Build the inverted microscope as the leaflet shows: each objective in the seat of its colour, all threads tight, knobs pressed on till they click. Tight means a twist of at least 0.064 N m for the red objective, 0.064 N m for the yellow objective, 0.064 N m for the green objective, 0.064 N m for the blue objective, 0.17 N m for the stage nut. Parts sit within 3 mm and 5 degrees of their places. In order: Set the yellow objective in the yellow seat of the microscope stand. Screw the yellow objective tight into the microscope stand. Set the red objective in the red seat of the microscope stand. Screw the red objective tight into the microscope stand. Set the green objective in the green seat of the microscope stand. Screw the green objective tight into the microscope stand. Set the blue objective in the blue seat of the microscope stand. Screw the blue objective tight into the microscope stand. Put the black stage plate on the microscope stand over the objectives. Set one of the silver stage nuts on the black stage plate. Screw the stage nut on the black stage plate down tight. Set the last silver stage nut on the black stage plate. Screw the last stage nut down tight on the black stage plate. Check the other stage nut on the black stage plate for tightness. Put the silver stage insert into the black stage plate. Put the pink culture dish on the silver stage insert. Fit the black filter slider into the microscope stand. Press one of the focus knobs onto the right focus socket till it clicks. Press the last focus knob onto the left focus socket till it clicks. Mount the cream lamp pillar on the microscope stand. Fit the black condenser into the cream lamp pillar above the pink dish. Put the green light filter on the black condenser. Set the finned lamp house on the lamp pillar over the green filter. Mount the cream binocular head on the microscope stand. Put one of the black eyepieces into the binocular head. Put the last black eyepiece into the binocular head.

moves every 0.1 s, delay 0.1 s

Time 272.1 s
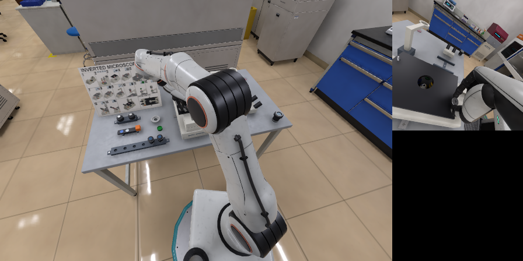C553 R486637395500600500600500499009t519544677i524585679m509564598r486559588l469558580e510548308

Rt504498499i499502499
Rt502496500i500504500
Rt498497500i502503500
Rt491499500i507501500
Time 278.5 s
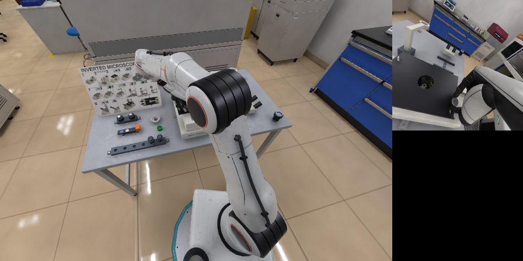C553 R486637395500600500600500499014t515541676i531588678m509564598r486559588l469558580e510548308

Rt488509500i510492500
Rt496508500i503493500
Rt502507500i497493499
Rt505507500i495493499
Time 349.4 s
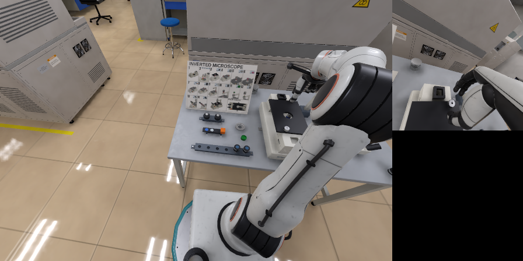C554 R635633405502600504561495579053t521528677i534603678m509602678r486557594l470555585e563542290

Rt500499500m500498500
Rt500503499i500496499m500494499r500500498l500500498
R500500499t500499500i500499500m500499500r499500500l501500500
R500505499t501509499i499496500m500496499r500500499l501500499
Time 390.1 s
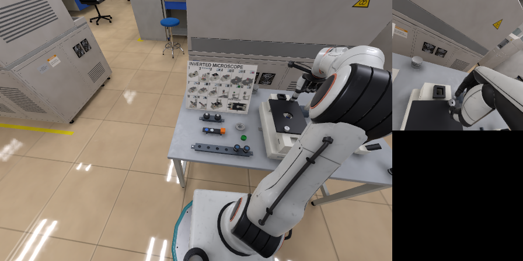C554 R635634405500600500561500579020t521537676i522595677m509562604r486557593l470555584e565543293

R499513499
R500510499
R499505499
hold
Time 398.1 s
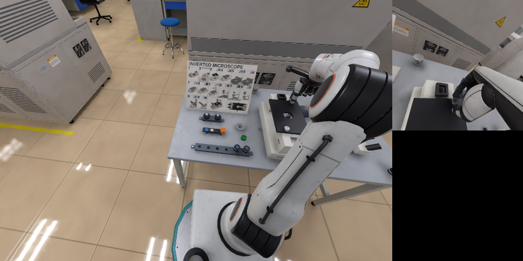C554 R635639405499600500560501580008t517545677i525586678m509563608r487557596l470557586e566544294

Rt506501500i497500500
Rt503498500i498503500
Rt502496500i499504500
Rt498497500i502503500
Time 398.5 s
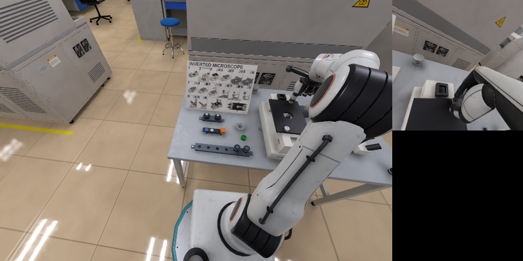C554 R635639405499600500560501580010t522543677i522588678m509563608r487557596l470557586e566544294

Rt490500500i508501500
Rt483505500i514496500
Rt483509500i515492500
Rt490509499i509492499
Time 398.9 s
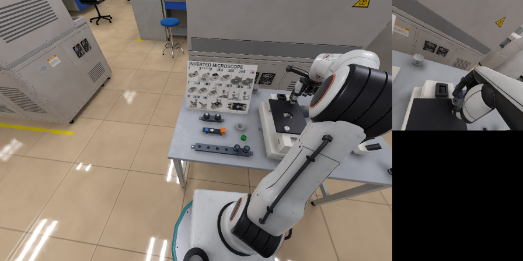C554 R635639405499600500560501580007t506546677i537586678m509563608r487557596l470557586e566544294

Rt499508499i502493499
Rt505507499i497493499
Rt506506500i496494499
Rt506503500i497497499
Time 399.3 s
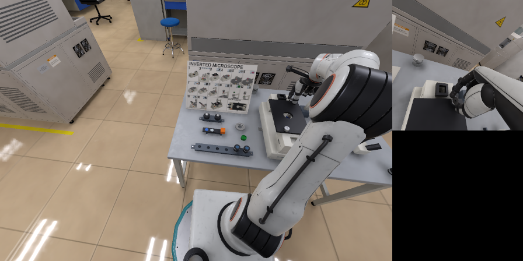C554 R635639405499600500560501580000t505553676i538579678m509563608r487557596l470557586e566544294

Ri496498499
Rt507501500i495499499
Rt509501499i494499499
Rt510501499i493499499
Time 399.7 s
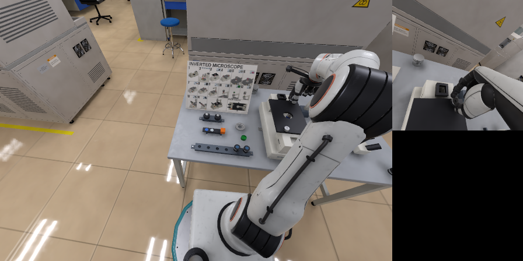C554 R635639405499600500560501580001t508550677i533582678m509563608r487557596l470557586e566544294

Rt511502499i493498499
Rt511503499i493497498
Rt511505498i495496498
hold
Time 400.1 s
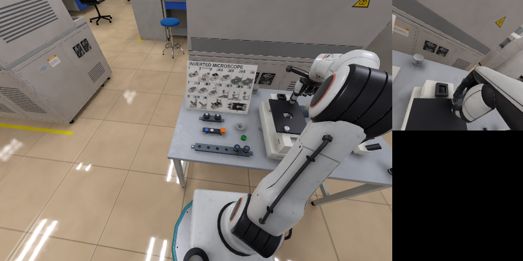C554 R635639405499600500560501580008t518545677i524586678m509563608r487557596l470557586e566544294

Rt504499500i498501500
Rt502496500i498504500
Rt500496500i499504500
Rt494498500i506503500
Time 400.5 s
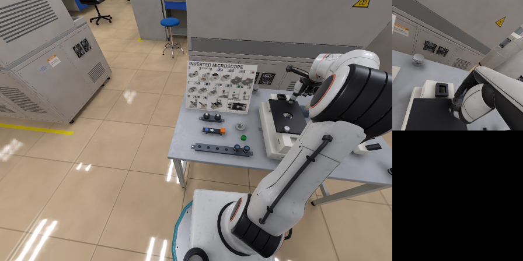C554 R635639405499600500560501580013t522542677i522589678m509563608r487557596l470557586e566544294

Rt487503500i513499500
Rt483508500i516493500
Rt487510500i512491500
Rt495509499i505492499
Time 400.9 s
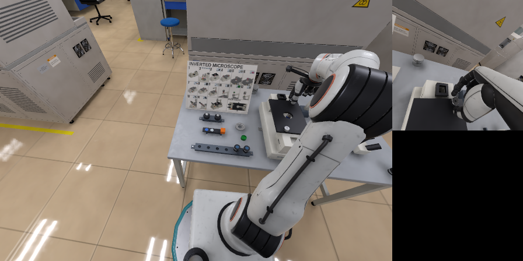C554 R635639405499600500560501580006t506546677i538585678m509563608r487557596l470557586e566544294

Rt502508499i498493499
Rt505507500i495493499
Rt506504500i496496499
Rt506502500i497497499
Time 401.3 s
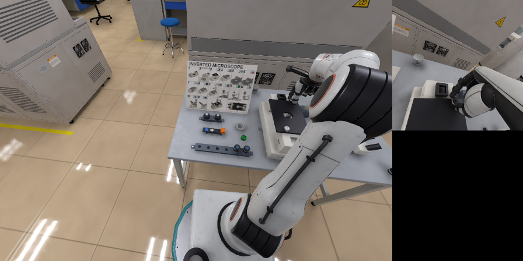C554 R635639405499600500560501580000t505553677i537579678m509563608r487557596l470557586e566544294

Rt507501500i496498499
Rt509501499i495499498
Rt510501499i493499498
Rt511501499i493499499
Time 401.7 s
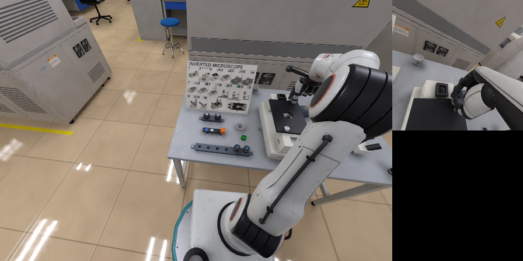C554 R635639405499600500560501580003t509549677i532583678m509563608r487557596l470557586e566544294

Rt511503499i492498499
Rt511504499i493496499
Rt510506498
Rt505500499i498500499
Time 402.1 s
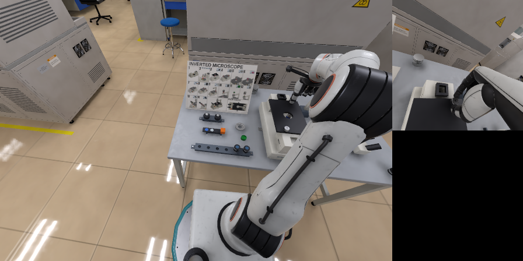C554 R635639405499600500560501580008t519545677i523586679m509563608r487557596l470557586e566544294

Rt503497499i499503499
Rt501496500i499504500
R500499499t497498500i503503500
Rt489501500i510501500
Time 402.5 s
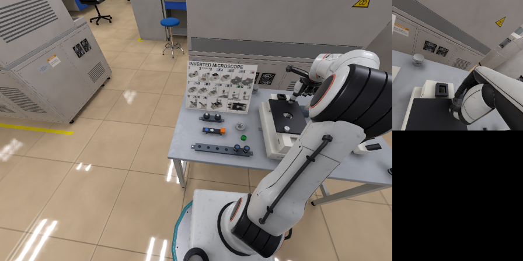C554 R635639405499600500560501580013t523542676i522589678m509563608r487557596l470557586e566544294

Rt483506500i515496500
Rt484509500i515492500
Rt492509500i508492500
Rt499508500i500492499
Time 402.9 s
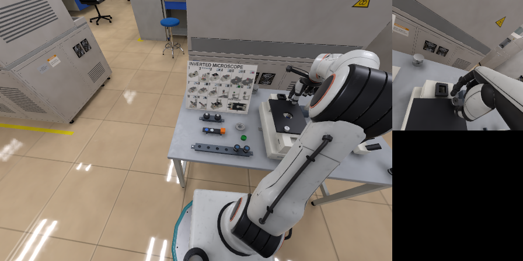C554 R635639405499600500560501580004t504548677i540584678m509563608r487557596l470557586e566544294

Rt505507500i496493499
Rt505506500i495494499
Rt506503499i497497499
Rt506502500i496498499
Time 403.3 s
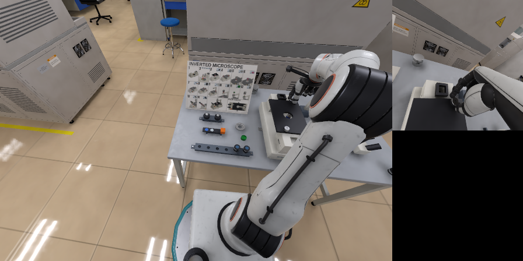C554 R635639405499600500560501580000t505553677i537579678m509563608r487557596l470557586e566544294

Rt508501499i496499498
Rt509501499i494499498
Rt511501499i493499499
Rt511502499i492498499
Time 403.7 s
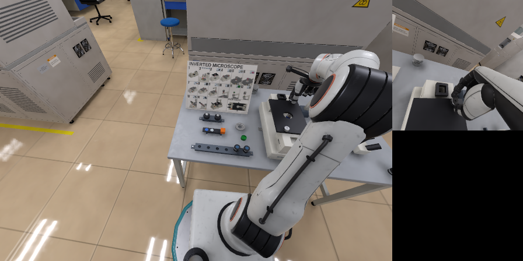C554 R635639405499600500560501580004t511548677i531584678m509563608r487557596l470557586e566544294

Rt512503499i493497499
Rt510505498i495496498
Rt508506498
Rt504499500i498502500
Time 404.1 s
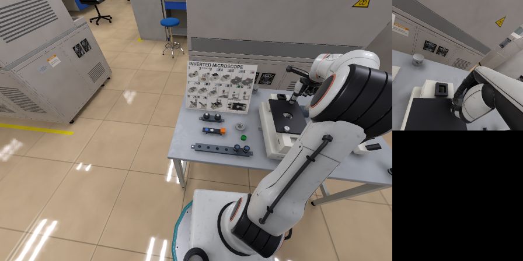C554 R636639405499600500560501580008t519545677i523586678m509563608r487557596l470557586e566544294

Rt503496500i499505500
Rt500497500i500504500
Rt493499500i507502500
Rt485504500i514497500
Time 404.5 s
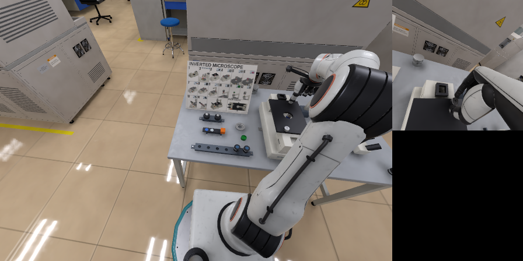C554 R635639405499600500560501580014t519541677i524590678m509563608r487557596l470557586e566544294

Rt483509500i516493500
Rt489510500i511491500
Rt497508499i503493499
Rt503507499i497493499
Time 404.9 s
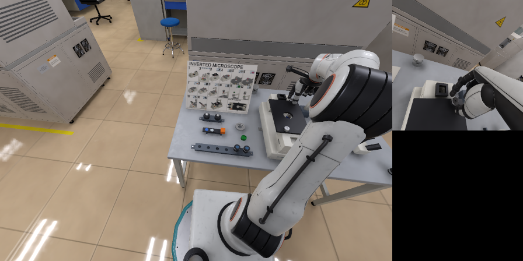C554 R635639405499600500560501580000t503551677i540581678m509563608r487557596l470557586e566544294

Rt505506499i495494498
Rt505504500i496496499
Rt506502500i497497499
Rt507501500i496498499
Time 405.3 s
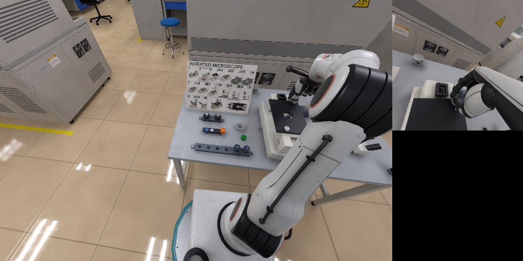C554 R635639405499600500560501580000t505553676i536579678m509563608r487557596l470557586e566544294

Rt509501500i495499499
Rt510501499i493499499
Rt512502499i493499499
Rt512503498i493497498
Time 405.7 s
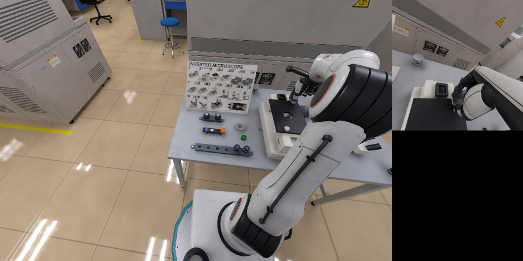C554 R636639405499600500560501580005t512547677i529584679m509563608r487557596l470557586e566544294

R499499499t511505498i494496498
Rt509506498
Rt505500500i498501500
Rt504497500i499504500
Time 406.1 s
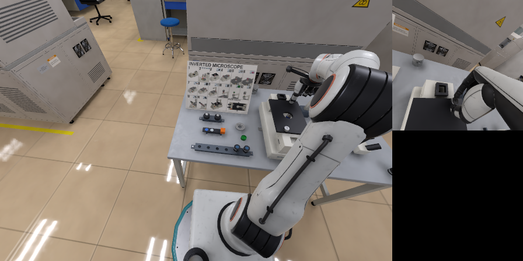C554 R636639405499600500560501580009t521544677i523586678m509563608r487557596l470557586e566544294

Rt502496500i499504500
Rt496498500i504503500
Rt487502500i511499500
Rt482507500i515494500
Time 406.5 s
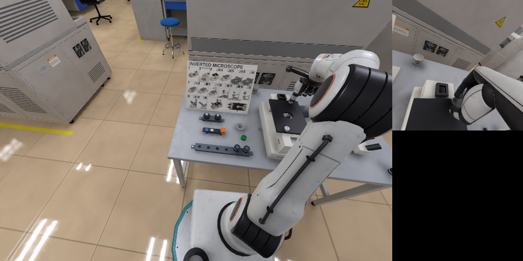C554 R635639405499600500560501580013t517542677i528590678m509563608r487557596l470557586e566544294

Rt485509500i514492500
Rt493509499i506492499
Rt501508499i499493499
Rt505507500i495493499
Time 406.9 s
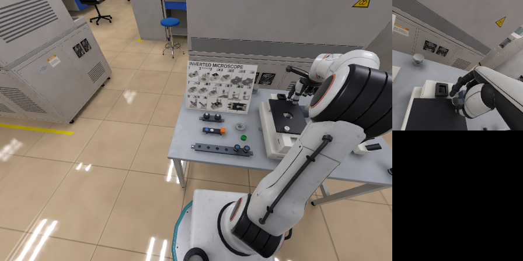C554 R635639405499600500560501580000t503551676i540581678m509563608r487557596l470557586e566544294

Rt506504500
Rt506503500i497497499
Rt507502500i496498499
Rt508501499i495499498
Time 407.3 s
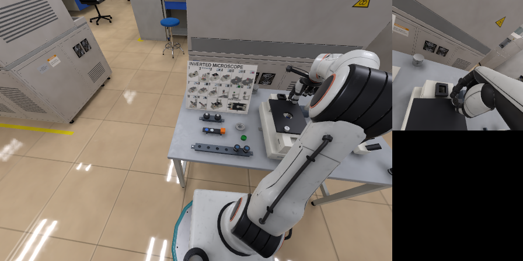C554 R635639405499600500560501580000t505552677i536580678m509563608r487557596l470557586e566544294

Rt510501499i494499498
Rt511501499i493498498
Rt512502499i493497499
Rt512504499i493496499
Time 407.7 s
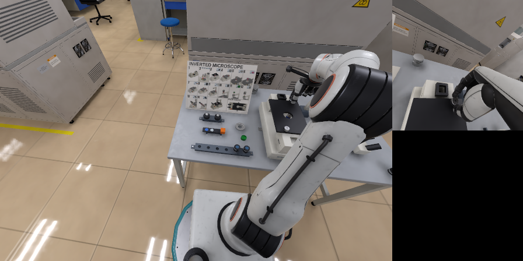C554 R635639405499600500560501580006t514546677i527585678m509563608r487557596l470557586e566544294

Rt510505499
Rt506500500i497500500
Rt504498500i499503500
Rt503496499i499505499
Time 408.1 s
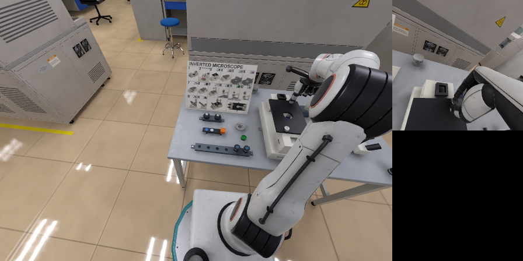C554 R635639405499600500560501580010t522544677i522587679m509563608r487557596l470557586e566544294

Rt498497499i501504499
Rt490500500i508501500
Rt484505500i515496500
Rt483509500i515492500
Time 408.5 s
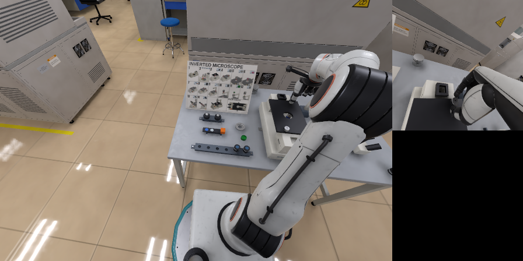C554 R635639405499600500560501580012t512543677i531589678m509563608r487557596l470557586e566544294

Rt490509500i509491500
Rt498508500i501492500
Rt505507500i497493499
Rt506507499i496494498
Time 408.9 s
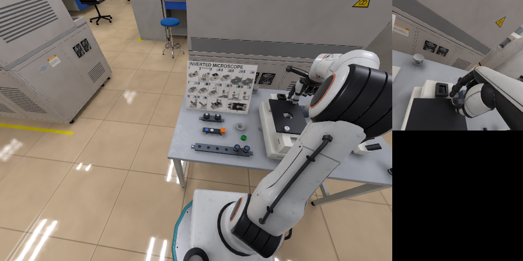C554 R635639405499600500560501580000t504552677i538579678m509563608r487557596l470557586e566544294

Rt506504500i497497499
Rt506502500i496498499
Rt508501500i496498499
Rt509501499i494499498
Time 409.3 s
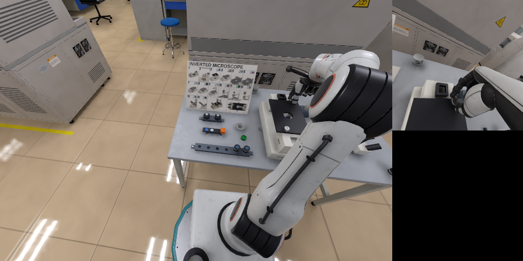C554 R635639405499600500560501580000t506551677i535581678m509563608r487557596l470557586e566544294

Rt510501498i493499498
Rt511502498i492498498
Rt512503499i493497499
Rt510505499i494496499
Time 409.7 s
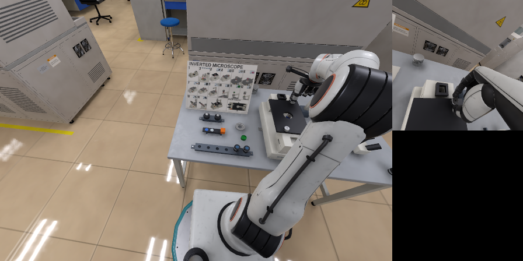C554 R635640405499600500560501580007t516546676i526586678m509563608r487557596l470557586e566544294

Rt508506499
Rt504499500i498501500
Rt503496500i499504500
Rt500496500i500504500
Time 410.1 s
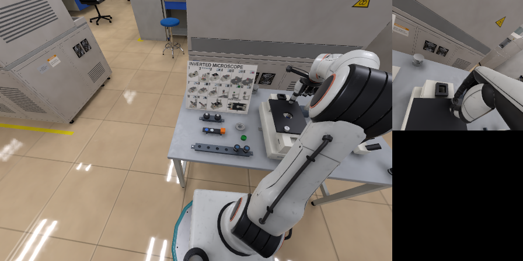C554 R635639405499600500560501580010t522544677i522587678m509563608r487557596l470557586e566544294

Rt494499500i506503500
Rt486503500i513499500
Rt483508500i516494500
Rt487510499i512491499
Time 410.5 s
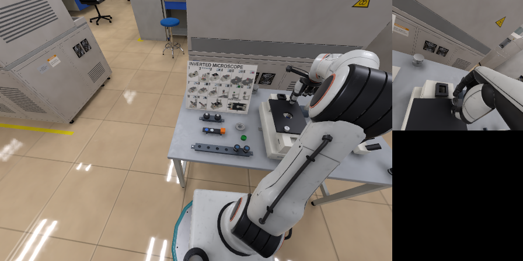C554 R635639405499600500560501580009t509544677i535588678m509563608r487557596l470557586e566544294

Rt495508499i504492499
Rt502507499i498493499
Rt505506500i495493499
Rt506504500i496496499
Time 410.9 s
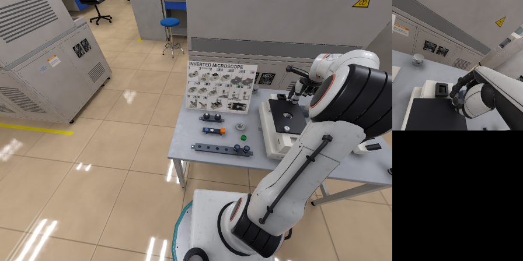C554 R635639405499600500560501580000t504553676i538579678m509563608r487557596l470557586e566544294

Rt506503500i497497499
Rt507502500i497498499
Rt508501500i495499499
Rt510501499i494499499
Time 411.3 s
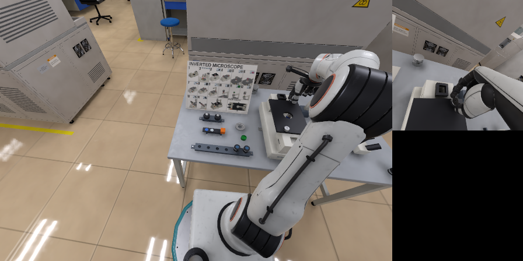C554 R635639405499600500560501580000t507551677i536581678m509563608r487557596l470557586e566544294

Rt511501499i492499499
Rt511503498i492498498
Rt511504498i493497498
Rt509506498
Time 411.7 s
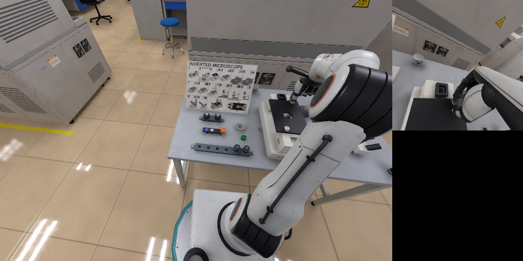C554 R635639405499600500560501580008t517545677i524586678m509563608r487557596l470557586e566544294

Rt506500500i498500500
Rt504498500i499503500
Rt502496500i499504500
Rt497498500i503503500
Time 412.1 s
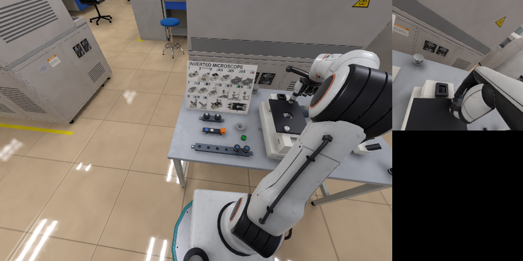C554 R635639405499600500560501580012t523542677i522588678m509563608r487557596l470557586e566544294

Rt489501500i510501500
Rt483506500i515495500
Rt483509500i514492500
Rt491509500i507492500
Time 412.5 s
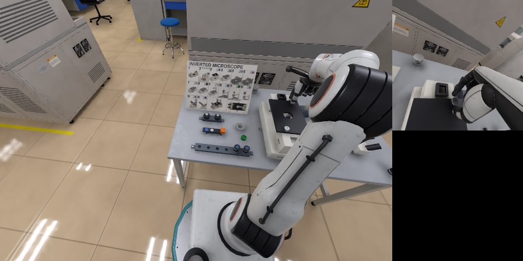C554 R635639405499600500560501580006t505546677i538585678m509563608r487557596l470557586e566544294

Rt500508499i500493499
Rt505507499i496493498
Rt506506499i496494498
Rt506503500i497497499
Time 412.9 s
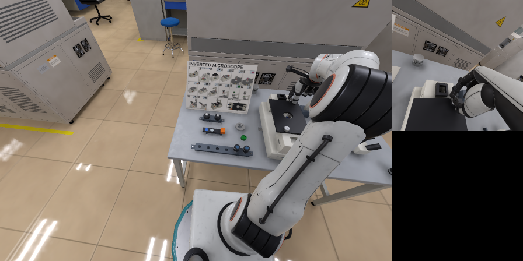C554 R635639405499600500560501580000t505553676i537579678m509563608r487557596l470557586e566544294

Rt506502500i496498499
Rt508501500i495499499
Rt509500499i494499499
Rt511501499i494499499
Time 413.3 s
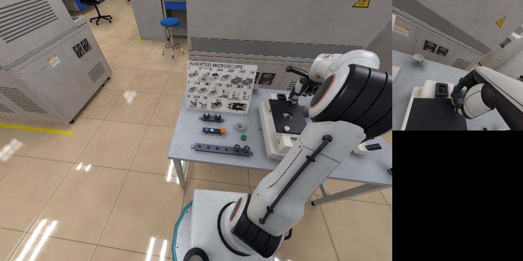C554 R635639405499600500560501580002t508550677i533583678m509563608r487557596l470557586e566544294

Rt512502499i493498499
Rt512504499i493497499
Rt510505498i494496498
Rt508506498
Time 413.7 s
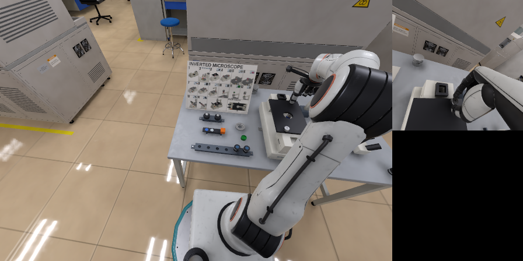C554 R635639405499600500560501580008t519545677i523586678m509563608r487557596l470557586e566544294

Rt504499500i499502500
Rt502496500i499505500
Rt499497500i501504500
Rt492499500i507502500
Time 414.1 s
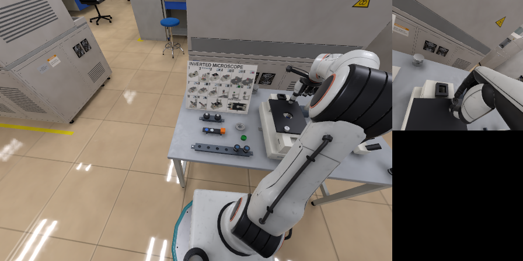C554 R635639405499600500560501580012t523542677i522589678m509563608r487557596l470557586e566544294

Rt485504500i514497500
Rt483508500i516493500
Rt488509500i510491500
Rt496508499i502492499
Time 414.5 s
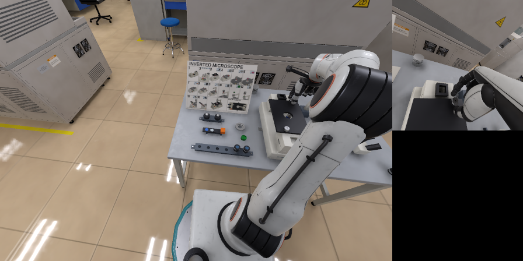C554 R635639405499600500560501580003t504548677i540583678m509563608r487557596l470557586e566544294

Rt503508499i497493499
Rt506507499i496494498
Rt506503500i497496499
Rt506502500i497498499
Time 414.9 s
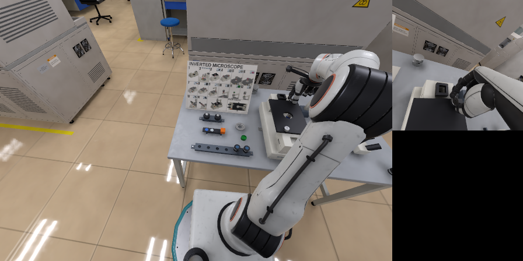C554 R635639405499600500560501580000t505553676i537579678m509563608r487557596l470557586e566544294

Rt507501500i496499499
Rt508501500i494499499
Rt510501499i493499499
Rt511501499i492498499
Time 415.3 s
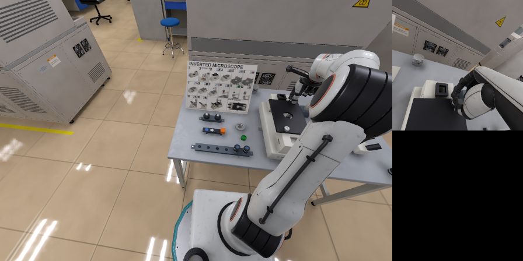C554 R635639405499600500560501580003t509549677i532583678m509563608r487557596l470557586e566544294

Rt512503498i493497498
Rt511505498i494496498
Rt509506498
Rt505500500i498501500
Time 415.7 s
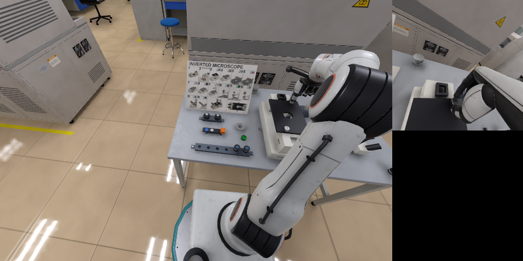C554 R636639405499600500560501580008t519545676i523586678m509563608r487557596l470557586e566544294

Rt504497500i499504500
Rt502497500i499504500
Rt495498500i504503500
Rt487502500i511499500
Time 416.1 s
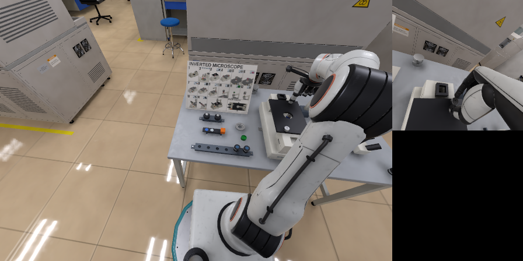C554 R635639405499600500560501580013t521541677i523589678m509563608r487557596l470557586e566544294

Rt483507500i516494500
Rt486509500i514492500
Rt493509499i506492499
Rt501508499i499493499
